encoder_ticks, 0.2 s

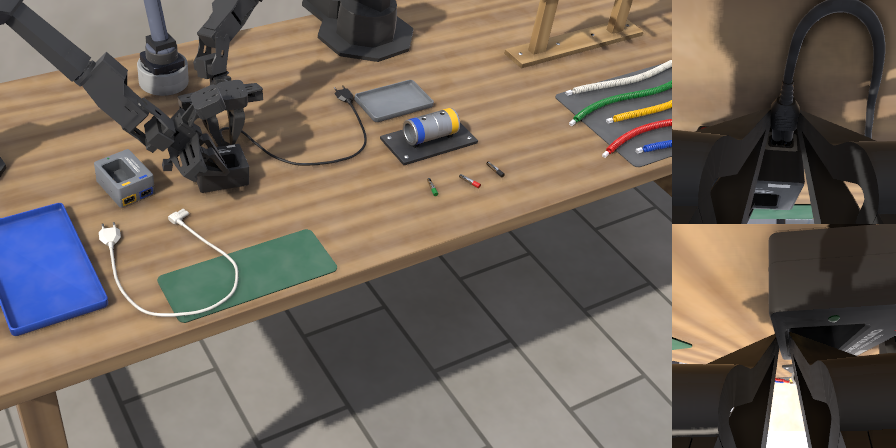R joints 47 18 116 76 19 -95, 351 -63 848, 20 68 -70, -96 29 1, 7. L joints 73 34 82 -20 56 69, 268 -10 823, 31 -7 -95, 24 97 0, 18. Camera 1464 -692 1910, -57 46 -68, 58 82 6
2582,2247,3363,2917,2266,973,7,2877,2431,2979,1826,2690,2830,18

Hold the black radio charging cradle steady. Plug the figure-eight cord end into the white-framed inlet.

2582,2247,3363,2917,2266,973,0,2875,2435,2968,1828,2700,2822,8
